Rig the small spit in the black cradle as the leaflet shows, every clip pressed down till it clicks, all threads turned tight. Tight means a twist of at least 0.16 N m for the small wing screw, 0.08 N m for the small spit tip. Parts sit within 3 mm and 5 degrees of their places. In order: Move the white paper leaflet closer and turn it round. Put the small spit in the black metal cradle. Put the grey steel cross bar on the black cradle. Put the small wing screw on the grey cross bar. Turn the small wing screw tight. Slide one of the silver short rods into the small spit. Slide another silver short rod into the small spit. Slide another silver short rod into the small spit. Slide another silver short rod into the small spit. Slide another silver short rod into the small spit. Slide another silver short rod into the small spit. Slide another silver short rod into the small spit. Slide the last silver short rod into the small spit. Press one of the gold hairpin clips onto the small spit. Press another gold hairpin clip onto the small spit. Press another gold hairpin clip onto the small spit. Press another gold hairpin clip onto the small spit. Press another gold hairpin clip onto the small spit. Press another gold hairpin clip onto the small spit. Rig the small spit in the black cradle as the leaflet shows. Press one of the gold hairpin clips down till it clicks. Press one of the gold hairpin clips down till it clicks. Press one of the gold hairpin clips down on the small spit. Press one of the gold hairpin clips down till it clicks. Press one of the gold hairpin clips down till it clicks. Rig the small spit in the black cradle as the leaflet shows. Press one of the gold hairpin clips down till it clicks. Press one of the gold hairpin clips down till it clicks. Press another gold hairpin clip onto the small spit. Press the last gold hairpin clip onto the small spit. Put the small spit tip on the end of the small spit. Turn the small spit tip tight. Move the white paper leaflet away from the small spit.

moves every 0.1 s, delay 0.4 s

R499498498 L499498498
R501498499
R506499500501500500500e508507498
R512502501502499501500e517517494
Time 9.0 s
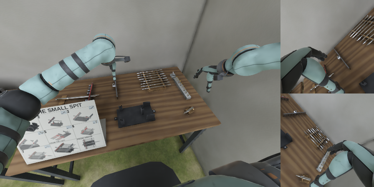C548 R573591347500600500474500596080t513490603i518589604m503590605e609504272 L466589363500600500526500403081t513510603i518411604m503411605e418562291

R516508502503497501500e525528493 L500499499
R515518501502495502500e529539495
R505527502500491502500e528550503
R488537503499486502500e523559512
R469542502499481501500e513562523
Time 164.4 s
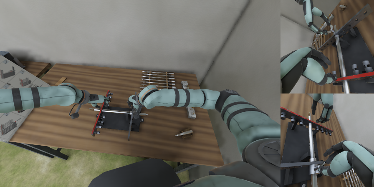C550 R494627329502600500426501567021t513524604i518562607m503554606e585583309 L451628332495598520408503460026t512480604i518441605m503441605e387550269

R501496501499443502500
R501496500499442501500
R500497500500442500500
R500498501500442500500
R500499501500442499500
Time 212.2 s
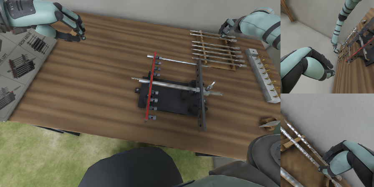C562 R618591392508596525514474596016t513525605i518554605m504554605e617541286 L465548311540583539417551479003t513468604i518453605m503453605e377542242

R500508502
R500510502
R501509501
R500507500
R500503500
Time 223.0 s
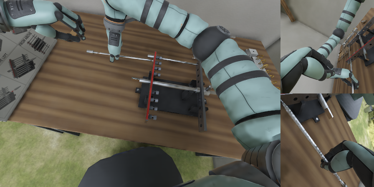C562 R481585335485591539489538408000t512535604i517544605m503546604e553549313 L465548311540583539417551478003t513468604i518453605m503453605e377542242

R500498499
R498499500
R495499500
R492498500
R491495500
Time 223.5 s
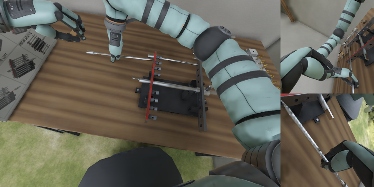C562 R482585335485591539489538408000t512536604i517544605m503546604e554549313 L465548311540583539417551478003t513468604i518453605m503453605e377542242

R493492501500501500500
R498485501500503500500
R503477501500504500500
R507471502499505500500
R510468503499507500500
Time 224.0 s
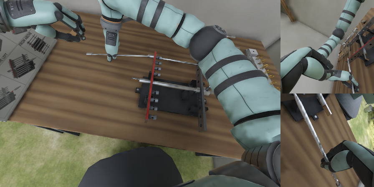C562 R478585336485591539489538408000t512536604i517544605m503546605e550549313 L465548311540583539417551478003t513468604i518453605m503453605e377542242

R512468503499507500500
R513471503499507500500
R514478504499509501500
R516485505499511501500
R519492506498512501500
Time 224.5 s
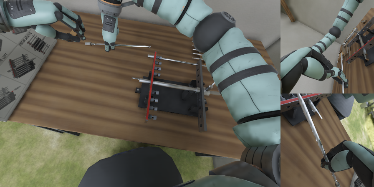C562 R480573337489591539481537409000t512536604i517544605m503546605e551540313 L465548311540583539417551478003t513468604i518453605m503453605e377542242

R521496506498513501500
R521498506498513501500
R521498506498513501500
R521498506498513501500
R521498507499513500500
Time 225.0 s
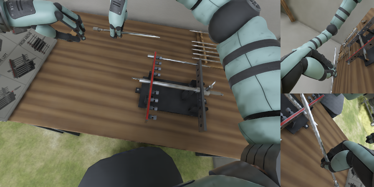C562 R488563341495592539464534413000t512536604i517544605m503546605e558534313 L465548311540583539417551478003t513468604i518453605m503453605e377542242

R521499507498514500500
R521499506498514501500
R520498506499513501500
R520498507499513501500
R520498506498513501500
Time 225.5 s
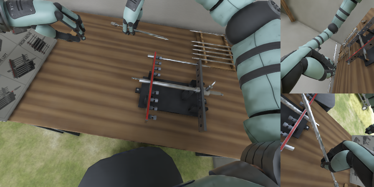C562 R500563345503593536443531424000t512536604i517544605m503546605e569534313 L465548311540583539417551478003t513468604i518453605m503453605e377542242

R521498506498513501500
R521498507498513501500
R521498507499513501500
R520498506499514501500
R520498506498514501500
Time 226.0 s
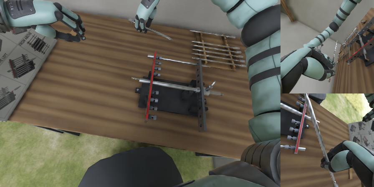C562 R511563349510595531424527441000t512536604i517544605m503546605e579534310 L465548311540583539417551478003t513468604i518453605m503453605e377542242

R521498507498513501500
R521498507499513501500
R520498506499513501500
R520498506498513500500
R520498507498513501500
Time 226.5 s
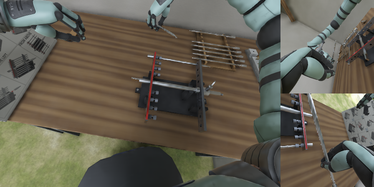C562 R522563353515596524411524462000t512536604i517544605m503546605e588534307 L465548311540583539417551478003t513468604i518453605m503453605e377542242

R520498507499513501500
R521498506499514501500
R521498506499514501500
R521498507499513501500t501502499i500498499m501500500
R520498507499513501500
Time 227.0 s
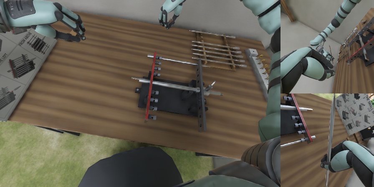C562 R534563357519597516404521485000t512536604i517544605m503546605e595533304 L465548311540583539417551478003t513468604i518453605m503453605e377542242

R520499506499513501500
R520499506500513501500
R520498506501513501500m499499500
R520498506501513502500
R520498506501514502500
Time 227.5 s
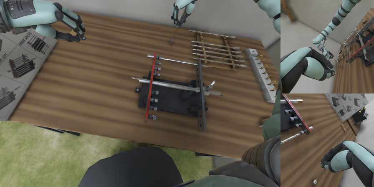C562 R545563362520598509402519510000t512536604i518544605m504546605e600533300 L465548311540583539417551478003t513468604i518453605m503453605e377542242

R519498506501514502500
R519498506501513501500
R519498506501513501500
R520498506501513501500e504496496
R520498506501513502500
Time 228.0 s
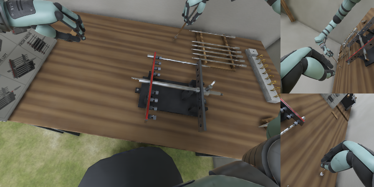C562 R557563366518598504408516535000t512536604i518544605m503546605e606532296 L465548311540583539417551478003t513468604i518453605m503453605e377542242

R520498506502514502500
R519499506501514501500
R519498506501513501500
R519498505501513502500
R520498505501513502500
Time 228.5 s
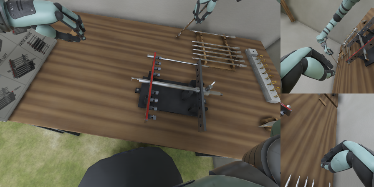C562 R568563370515599501419512557000t512536604i518544605m503546605e610530292 L465548311540583539417551478003t513468604i518453605m503453605e377542242

R520498506501513502500
R520499506501513501500
R519499506501514501500t501503499
R519498505501514501500
R518497505501512502500t501502500
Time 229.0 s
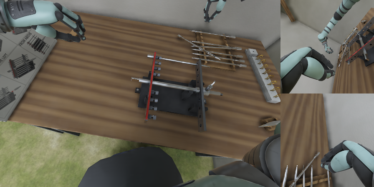C562 R579563374512599499436508577000t512536604i518544605m503546605e613530289 L465548311540583539417551478003t513468604i518453605m503453605e377542242

R511497503501507501500
hold
hold
R499498498t501503499
R501498499500501500500
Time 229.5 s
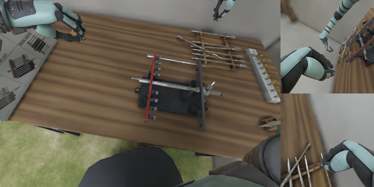C562 R589563378508600497458506590000t512536604i518544605m503546605e614530288 L465548311540583539417551478003t513468604i518453605m503453605e377542242

R508498501501506501500
R515498504501511502500
R519498506501513502500
R519499506501513501500
R519499505501513501500
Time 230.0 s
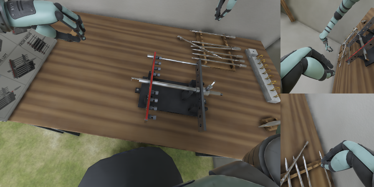C562 R591563378507600498461505592000t512537604i518544605m503546605e614530288 L465548311540583539417551478003t513468604i518453605m503453605e377542242

R520498505501514501500
R519499505501513501500
R518501505501512502500
R516507505501511501500
R513514504501509500500
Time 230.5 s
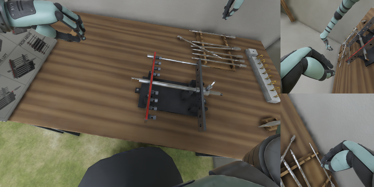C562 R602564382503600498485503599000t512537604i518545605m503546605e614530288 L465548311540583539417551478003t513468604i518453605m503453605e377542242

R511521502501506500500
R510526501501504500500
R509529502501504500500e498510504
R508530502501504500500e497510505
R507527501501503500500
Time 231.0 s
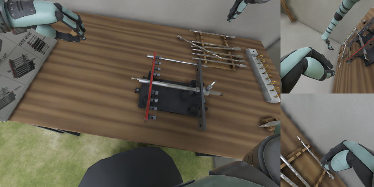C562 R611569386500600499505501600000t512537604i518545605m503546605e613532289 L465548311540583539417551478003t513468604i518453605m503453605e377542242

R506522500501502500500
R504515500500502500500
R502508499
R500502499
hold
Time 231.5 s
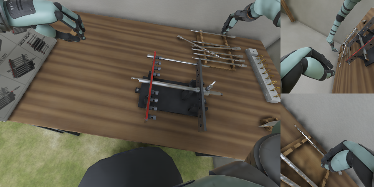C562 R616585387500600500512500599000t512537604i518545605m503546605e613537290 L465547311540583539417551478003t513468604i518453605m503453605e377542242

hold
hold
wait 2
R498498498
R497498498
hold
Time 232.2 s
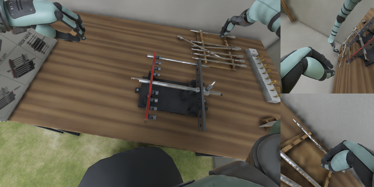C562 R617589388500600500514500599000t512537604i518545605m503546605e613539291 L465547311540583539417551478003t513468604i518453605m503453605e377542242

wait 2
R499499498500499500500
R499500498501497500500
R499501498501495500500
R499502498500494500500
R499504498500493500500
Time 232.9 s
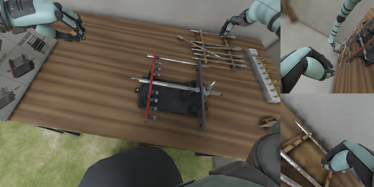C562 R616589387500600500514500599000t512537604i518545605m503546605e613539290 L465547311540583539417551478003t513468604i518453605m503453605e377542242

R499504498500494500500
R500504498500495500500
R500505498
R499506498500498500500
R499506498
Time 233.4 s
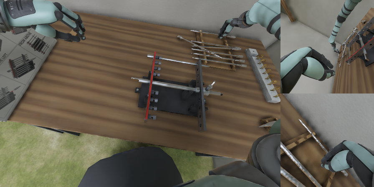C562 R616591387500600500504500600000t512537604i518545605m503546605e613541290 L465547311540583539417551478003t513468604i518453605m503453605e377542242

R499506498
R499506498
R499505498
R499502499
R499500499
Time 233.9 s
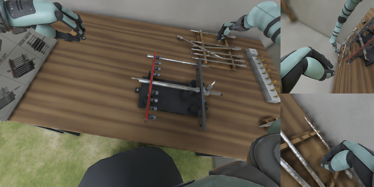C562 R616595387500600500498500600000t512537604i518545605m503546605e613543291 L465547311540583539417551478003t513468604i518453605m503453605e377542242

Rt501499500i500501500m500502500
R500499498t500493500i500506500m500506500
Rt500489500i500509500m500508500
Rt500489500
Rt500493501
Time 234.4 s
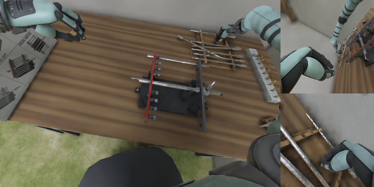C562 R616599387500600500498500600000t512537604i518545605m503546605e612544291 L465547311540583539417551478003t513468604i518453605m503453605e377542242

hold
hold
R499497498
R499494498
R499490499
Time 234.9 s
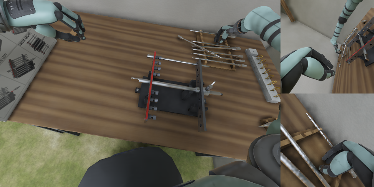C562 R616599387500600500498500600015t512526604i518553605m503554605e612545291 L465547311540583539417551478003t513468604i518453605m503453605e377542242

R499484499
R499480498
R499482498
R500488498
R500493499
hold
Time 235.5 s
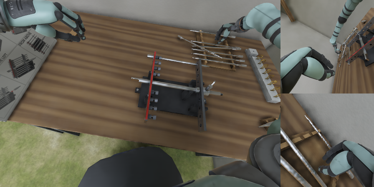C562 R616595387500600500498500600017t512525605i518554605m503554605e613543291 L465547311540583539417551478003t513468604i518453605m503453605e377542242

hold
R499498498
hold
R500498498501500499500 L500500498
R501498497504502499500 L504507497502500500500
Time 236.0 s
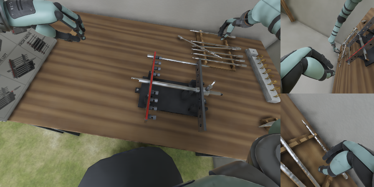C562 R616590387500600500498500600017t512525605i518554605m503554605e613541290 L465547311540583539417551478003t513468604i518453605m503453605e377542242

R502498495507505498500 L507514495503500500500
R505498492512509496500 L508517494503500501500
R506498491516511496500 L508517494503500501500
R504498491513508497500 L504510495
R502498494509505498500
L499499499
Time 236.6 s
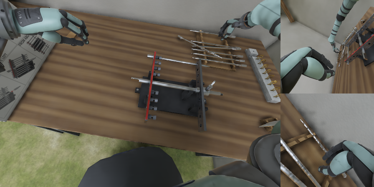C562 R617591386502600505502495600017t512525605i518554605m503554605e616540287 L467551310540582541417551480003t513468604i518453605m503453605e377544242

hold
R499498499501500500500
R499498498
hold
Lt500503500i500497500m500497500
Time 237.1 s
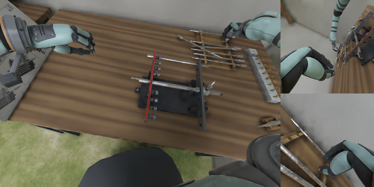C562 R619590384509597525514474596017t512525605i518554605m503554605e621536279 L469556309539581543416551481003t513468604i518453605m503453605e377546242

R499494498 Lt500508500i500492500m500492500
R497489496
R492480492500498500500
R487471489500496500500
R480465485500494500500
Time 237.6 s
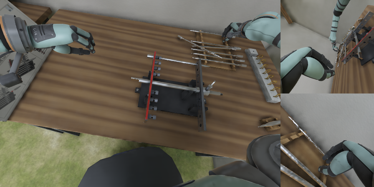C562 R619590384509596525514474595017t512525605i518554605m503554605e622535279 L469556309539581543416551481004t513469604i518453605m503453605e377546242

R474461482501492501500
R471458481501491501500
R470458480500490501500
R470458480500490501500
R470458481501490501500
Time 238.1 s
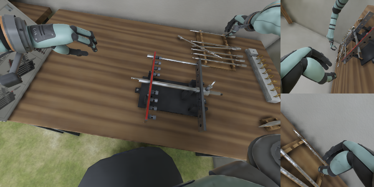C562 R614579380507596526509473596017t512525605i518554605m503554605e623529274 L469556309539581543416551481018t513476604i518445605m503445605e377546242

R470458481500490501500
R470458480500490502500
R470458480501490502500
R470458481501490501500
R470458481500490501500
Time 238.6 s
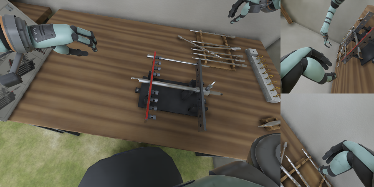C562 R598557370501596529492472596017t512525605i518554605m503554605e625520265 L469556309539581543416551481018t513476604i518445605m503445605e377546242

R469458480500490501500
R470458480501490501500
R470459481501490501500
R471459481500490501500e492499519
R471459481500490501500
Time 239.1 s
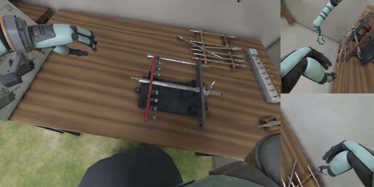C562 R581534359494596529475471592017t512525605i518554605m503554605e625517263 L469556309539581543416551481018t513476604i518445605m503445605e377546242

R470458481501490501500
R470459481501490501500
R470458481501490501500
R470459481501491502500
R470459480501491501500
